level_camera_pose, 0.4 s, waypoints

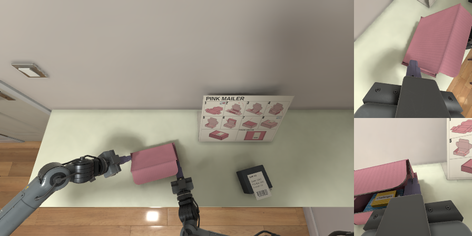R 1 818 94, -23 13 96, 97 2 23, 1. L -227 765 114, 49 81 31, 45 6 -89, 0. Base. Head -12 68. Camera 928, 0 92 38, 100 0 0
R500704273477513596597502523001 L443691278549581531545506411000 B500500500 E500500

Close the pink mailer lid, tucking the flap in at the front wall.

R500704274477513597597502523000 L463695286555582514524501403000
